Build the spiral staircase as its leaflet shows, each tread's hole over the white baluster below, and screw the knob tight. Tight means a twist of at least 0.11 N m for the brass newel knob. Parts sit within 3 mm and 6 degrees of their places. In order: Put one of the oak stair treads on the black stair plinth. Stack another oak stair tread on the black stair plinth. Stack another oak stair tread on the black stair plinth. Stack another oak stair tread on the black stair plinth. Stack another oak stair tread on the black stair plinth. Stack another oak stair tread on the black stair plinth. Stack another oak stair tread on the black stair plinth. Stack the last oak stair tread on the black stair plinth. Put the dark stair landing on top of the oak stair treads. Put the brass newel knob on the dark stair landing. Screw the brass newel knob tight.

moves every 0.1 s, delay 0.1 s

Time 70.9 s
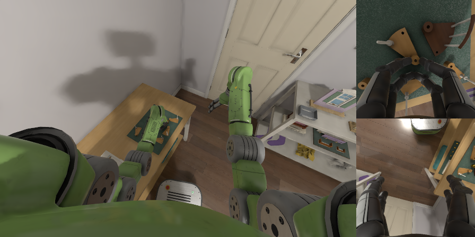C558 R565649359500600500401500517126t518426647i518574647m482574647r482426647e555604284 L467708367499598518570488571012t518513646i518486646m482492646r482502645e456636280

L491456493499491498500t500483492i499526487m500526485r500475485
L481461487499482496500
L472470482498473494500i499526487
L468479479497469494500i499526487
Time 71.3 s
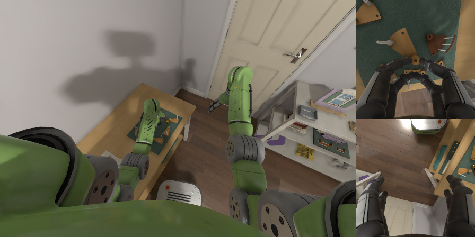C558 R565649359500600500401500517126t518426647i518574647m482574647r482426647e555604284 L460690362500598517549485586012t518513646i518486646m482492646r482502645e454634274

L466483479497468494500
L465485479497467494500
L465486480497467494500
L464487480497468495500
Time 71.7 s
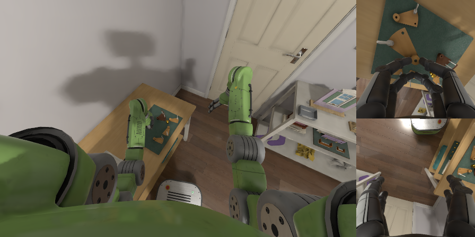C558 R565649359500600500401500517126t518426647i518574647m482574647r482426647e556604284 L446684354502599514502486599012t518513646i518486646m482492646r482502645e451634269

L463487479497468495500
L463488478497467495500
L463488478497467495500
L462488479496468495500
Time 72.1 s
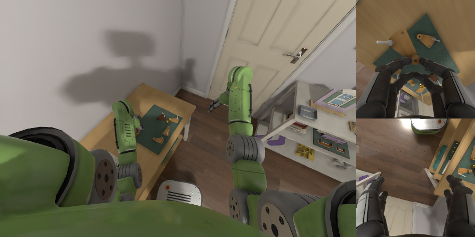C558 R565649359500600500401500517126t518426647i518574647m482574647r482426647e556604284 L430679345504599512456491589012t518513646i518486646m482492646r482502645e449633265

L460488479496467496500
L460489478496467496500
L461490477496468496500
L460489476495467496500i499526487
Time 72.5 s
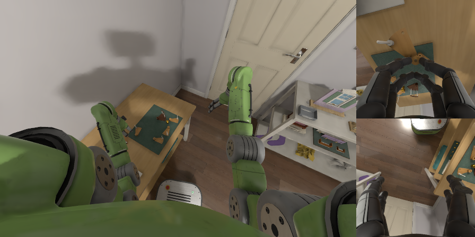C558 R565649359500600500401500517126t518426647i518574647m482574647r482426647e556604284 L413674336506599509419499559012t518513646i518486646m482492646r482502645e446632265

L460489476495467497500i499526487
L459489476495467497500i499526487
L459489475496468497500i499526487
L459489474495468497500i498526487
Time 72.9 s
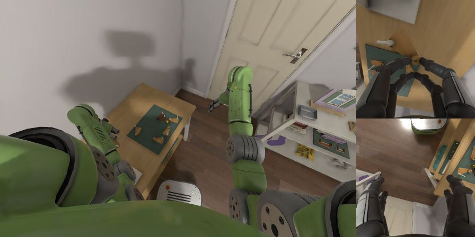C558 R565649359500600500401500517126t518426647i518574647m482574647r482426647e556604284 L396670326508599507401507514012t518513646i518486646m482492646r482502645e441629267

L459490474495468498500i498526487
L460490473495467498500i498526487
L460489473495467498500i498526487
L460489472494468498500i498526487
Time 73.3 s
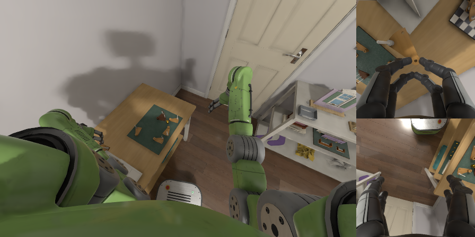C558 R565649359500600500401500517126t518426647i518574647m482574647r482426647e556604284 L379666315510599504407510466012t518513646i518486646m482492646r482502645e432625269

L461490472494469499500t500485493i498523489m500523488r500479487
L462489471495468499500t500484492i498525487m500525486r500476485
L462489470495468499500t500483492i498526487m500526485r500475485
L462490470494469499500i498526487
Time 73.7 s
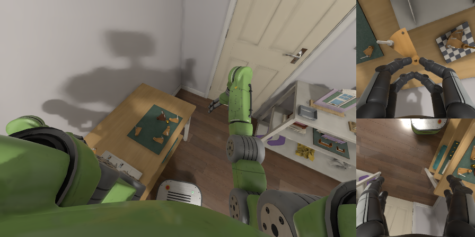C558 R565649359500600500401500517126t518426647i518574647m482574647r482426647e556604284 L364662304511599501429509430012t518513646i518486646m482492646r482502645e424621269

L463492470494468500500i498526487
L464494470494468500500i498526486
L464496469494468500500i498526486
L465497469494469500500i498526486
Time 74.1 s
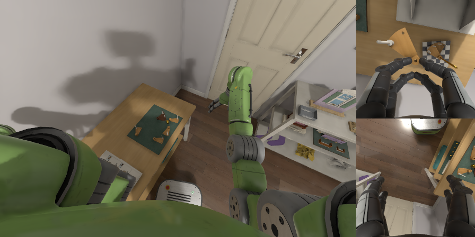C558 R565649359500600500401500517126t518426647i518574647m482574647r482426647e556604284 L346659290514599498475501403012t518513646i518486645m482492646r482502646e408615268

L466499470494469501500i498526487
L470500473494472501500i498526487
L475501476495476501500i498526487
L481502481496481502500i498526487
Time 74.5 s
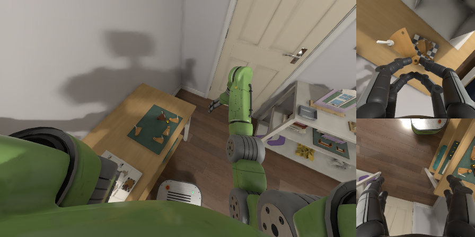C558 R566649359500600500401500517126t518426647i518574647m482574647r482426647e556604284 L332660279516599496517493402011t518513646i518486645m482492646r482502646e397613266

L487502486497487502500i498526487
L494501493498493501500i498526487
Lt501485494i497523489m500523488r500479487
Lt501491497i497515494m500515493r500486493
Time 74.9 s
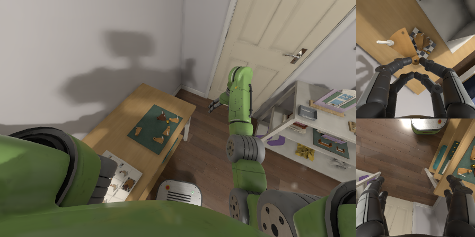C558 R566649359500600500401500517126t518426647i518574647m482574647r482426647e556604284 L328661275515599494530490405012t519513646i518486645m482492646r482502646e393614265

Lt500493498i497512496m500512495r500489495
Li497512496
Li497512495
L501499498i497512495
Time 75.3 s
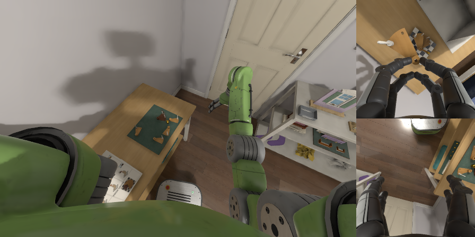C558 R566649359500600500401500517126t518426647i518574647m482574647r482426647e556604284 L328661275515599494530490405013t519514647i518485646m482492646r482503646e393614265

L502499498i497512495
Lt500492496i497512495
Li497512495
Li497512495
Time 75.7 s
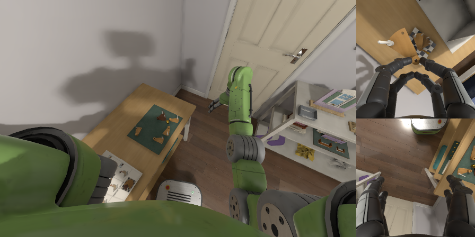C558 R566649359500600500401500517126t518426647i518574647m482574647r482426647e556604284 L329661275515599494530490405013t519514646i518486646m482492646r482503646e394614265

Li497512495
L503499496i497512495
L506500490501500499500i497512495
L509501486i497512495
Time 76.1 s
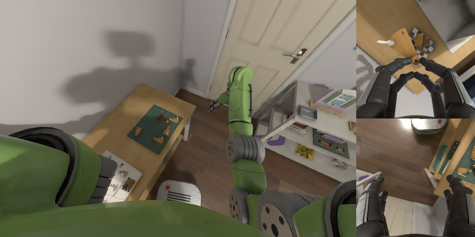C558 R566649359500600500401500517126t518426647i518574647m482574647r482426647e556604284 L330661273515599495530490405013t519514646i518486646m482492646r482503646e395614264

L509501485501500499500i497512495
L509500486501499498500i497512495
L507500488i497512495
L505500492501500499500i497512495
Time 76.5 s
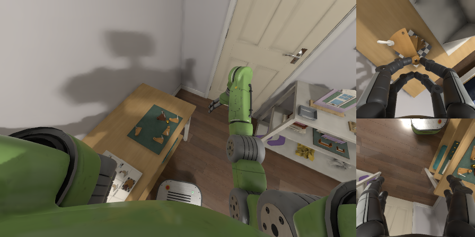C558 R566649359500600500401500517126t518426647i518574647m482574647r482426647e556604285 L333661268517598496530491405013t519514646i518486646m482492646r482503646e397615261

L504500495i497512495
L502500497i496512495
L502503498i496512495
L501505498i496512495
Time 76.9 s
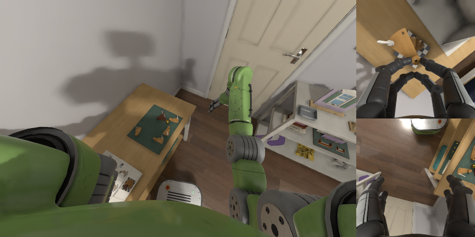C558 R566649359500600500401500517126t518426647i518574647m482574647r482426647e556604284 L334662267518598497530491405013t519514646i518486646m482492646r482503646e398615260

L501505498i496512495
L501505499i496512495
L501507499i496512495
L501507499i496512495
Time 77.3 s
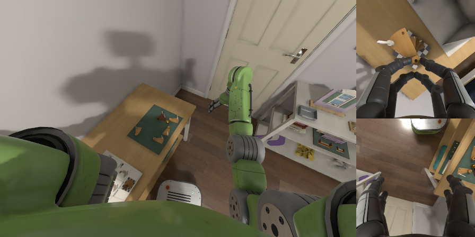C558 R566649359500600500401500517126t518426647i518574647m482574647r482426647e556604284 L334665267518598497530491405013t519514646i518486646m482492646r482503646e398617260

L501505500i496512495
L501502500i496512495
L500501498i496512495
L500501497i496512495
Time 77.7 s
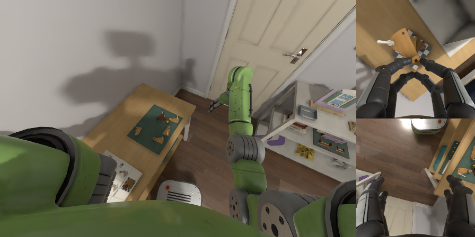C558 R566649359500600500401500517126t518426647i518574647m482574647r482426647e556604284 L333667267518598497530491405013t519514646i518486646m482492646r482503646e398618260

L501501497t500491497i496513495m500514494r500487493
L502501498t500492497i496512495m500512494r500488494
L502502499i496512495
Li496512495
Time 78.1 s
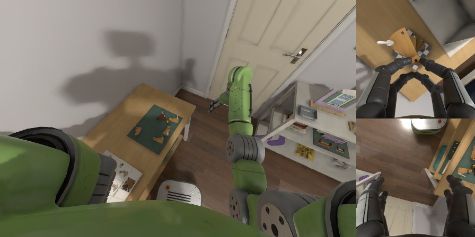C558 R566649359500600500401500517126t518426647i518574647m482574647r482426647e556604284 L334668267518598497530491405013t519514646i518485646m482492646r482503646e398619260

L501500499i496512495
Li496512495
Li496512495
Li496512495
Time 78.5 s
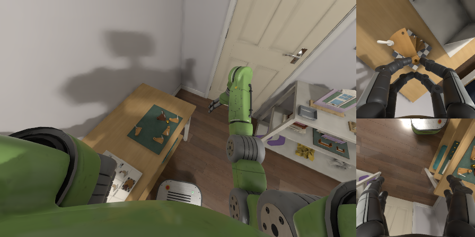C558 R566649359500600500401500517126t518426647i518574647m482574647r482426647e556604284 L334668267518598497530491405013t519514646i518485646m482492646r482503646e398619260

L501501499i496512495
L501505499i496512495
L501511499i496512495
L501516499i496512495e499505500
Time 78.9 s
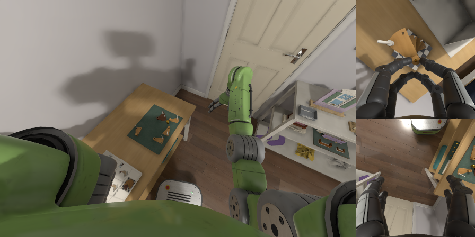C558 R566649359500600500401500517126t518426647i518574647m482574647r482426647e556604284 L334671267518598497530491405013t519514646i518485646m482492646r482503646e398621260

L501519499500500499500t501491497i496514494m500514493r500487493e500503500
L501521499501499499500t501489496i496516493m500517492r500484491
L501519499t500487495i496519492m500519491r500482490
L501515499501500500500t500485494i496521490m500522489r500479488
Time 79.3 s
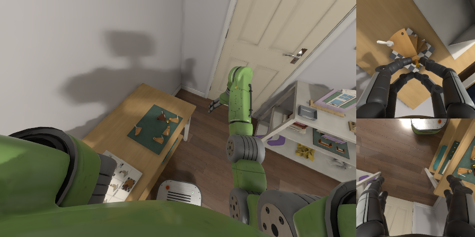C558 R566649359500600500401500517126t518426647i518574647m482574647r482426647e556604284 L334680267520598497531491405012t519514646i518486645m482492646r482502646e398623260

L501511499t500487495i496519492m500519491r500482490
L501507499500500500500t500490496i496516493m500516492r500485492
L501505499500501500500t500493497i496512495m500512494r500489494
L501505500501503500500i496512495
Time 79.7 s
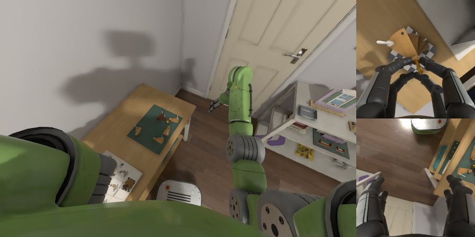C558 R566649359500600500401500517126t518426647i518574647m482574647r482426647e556604284 L334683267520598497530491405012t519514646i518486645m482492646r482503646e398623260

L501505500501504501500i496512495
L501506500501504501500i496511496m500512495
L501505499t500491497i496513495m500514494r500487494
L501502499500501500500i496511496m500512495r500488495
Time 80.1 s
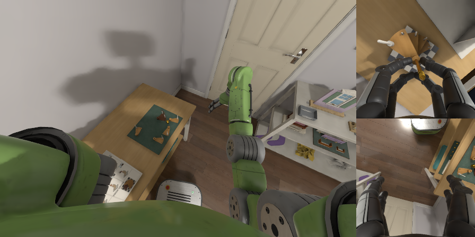C558 R566649359500600500401500517126t518426647i518574647m482574647r482426647e556604285 L334686268520598497525493403013t519515646i518486645m482492646r482503646e398624260

Li496511496
Lt500492497i496511496r500488494
Li496512495
L501502499500498500500i496512495
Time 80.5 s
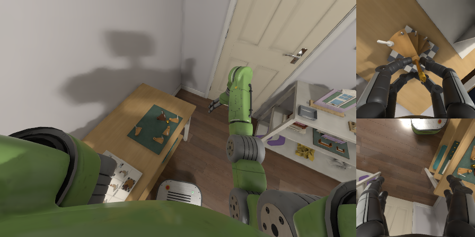C558 R566649359500600500401500517126t518426647i518574647m482574647r482426647e556604285 L334687268520598497525492403013t519515647i518486646m482492646r482503646e398624260

L501508498500496500500i496512495
L501511498499495500500i496512495
L501512498499495500500i496512495
L501510499i496512495
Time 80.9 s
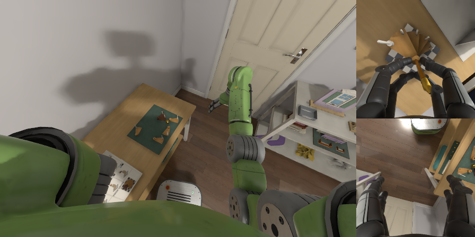C558 R566649359500600500401500517126t518426647i518574647m482574647r482426647e556604284 L334691267520598497531491405013t519515647i518486646m482492646r482503646e398625260

L501507498500499501500i496512495
L501504499t500496498i498506498m500507497r500494497
Lt499500500i500501500m500501500r500499500
L501500499t500501500i500499500m500499500r500501500
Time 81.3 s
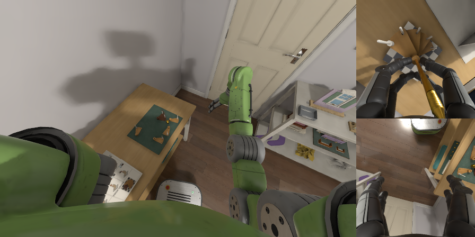C558 R566649359500600500401500517126t518426647i518574647m482574647r482426647e556604284 L334693267520598497532491406014t519515647i518485646m482491647r482503646e398625260

Lt500502500i500498500m500498500r500501500
Lt500502500i500498500m500498500r500502500
Lt500503500i500497500m500497500r500503500
Lt500507500i500490501m500490500r500512500
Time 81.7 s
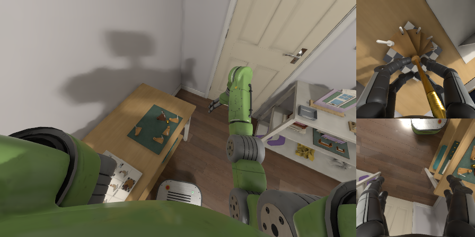C558 R566649359500600500401500517126t518426647i518574647m482574647r482426647e556604284 L334693267520598497532491406018t519518647i518484646m482489647r482505647e398625260

Lt500505500i500488501m500490500r500516500
Lt500502500i500488501
Li500491501
Li500494500
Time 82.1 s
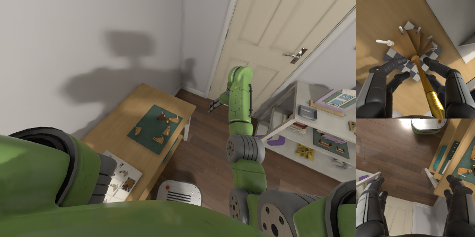C558 R566649359500600500401500517126t518426647i518574647m482574647r482426647e556604284 L334693267520598497532491406034t519522647i518472646m482479647r482520647e398625260

Li500502500
Li500506500
Li500508500
Li500506500
hold
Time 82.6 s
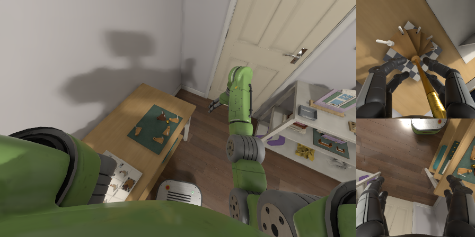C558 R566649359500600500401500517126t518426647i518574647m482574647r482426647e556604284 L334694267520598497532491406030t519522647i518476647m482479647r482521647e398625260

Li500502500
L501496499
L501484499i500502500
L501470498i500501500
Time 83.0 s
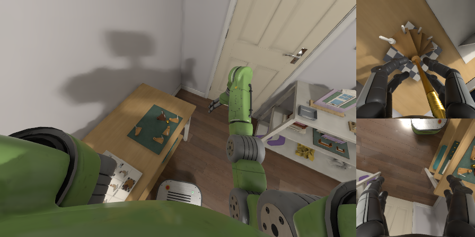C558 R566649359500600500401500517126t518426647i518574647m482574647r482426647e556604284 L334692267520598497532491406028t519522647i518478647m482479647r482521647e398625260

L501458498
L502451499500500499500
L501446501
L503447505500501499500
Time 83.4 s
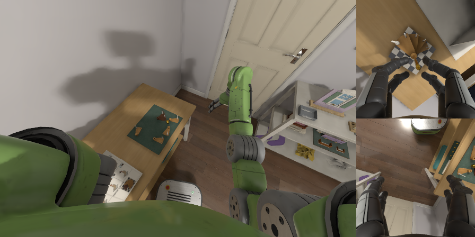C558 R566649359500600500401500517126t518426647i518574647m482574647r482426647e556604284 L334674267519598497532491406027t519522647i518479647m482479647r482521647e398620260

L511457517501504499500
L519470531501508499500
L524485541501510500500
L527496546501512500500
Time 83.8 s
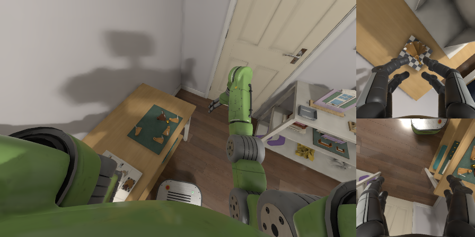C558 R566649359500600500401500517126t518426647i518574647m482574647r482426647e556604285 L339658277518598497525492403027t519522647i518479647m482479647r482521647e403611265

L530504546502512500500
L533507542502512500500
L537510537502512500500
L540512533502513500500
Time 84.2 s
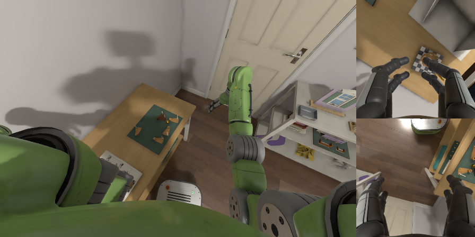C558 R566649359500600500401500517126t518426647i518574647m482574647r482426647e556604284 L352660296516599495507494400027t519522647i518479647m482479647r482521647e413614271

L543514530502513500500
L544514528502512500500
L545515528502512500500
L545516528502513500500
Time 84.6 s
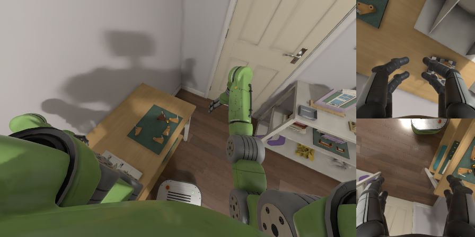C558 R565649359500600500401500517126t518426647i518574647m482574647r482426647e556604284 L370666309514599495488496401027t519522647i518479647m482479647r482521647e426622272

L544516528501513500500
L544515527501513500500
L544515528502512499500
L544515527502512499500
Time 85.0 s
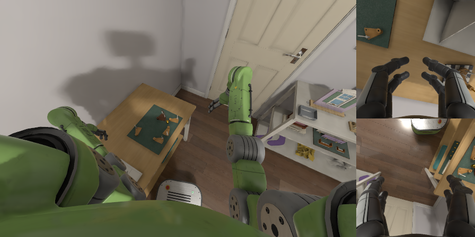C558 R565649359500600500401500517126t518426647i518574647m482574647r482426647e556604284 L389673322512599493469497405027t519522647i518479647m482479647r482521647e435629273

L544514528502512500500
L545515528501513500500
L546515526501513500500
L546515525502512500500
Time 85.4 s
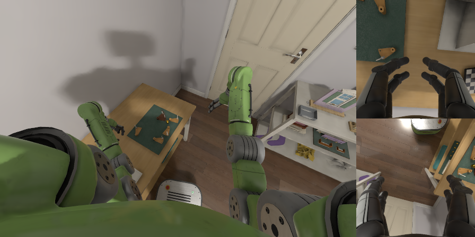C558 R565649359500600500401500517126t518426647i518574647m482574647r482426647e556604284 L408680334511599492452498412027t519522647i518479647m482479647r482521647e441634275

L548515520502512499500
L549515515501512499500
L550516509501511500500
L550516505502511500500
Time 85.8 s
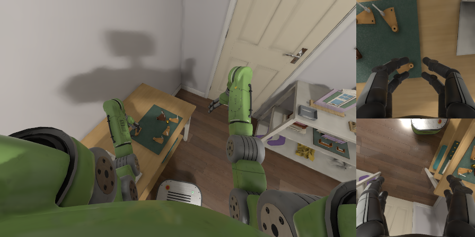C558 R565649359500600500401500517126t518426647i518574647m482574647r482426647e556604284 L426687342509599491438499421027t519522647i518479647m482479647r482521647e445637275

L546515502501510499500
L540513502501508499500
L531511502501506499500
L522509501501505500500
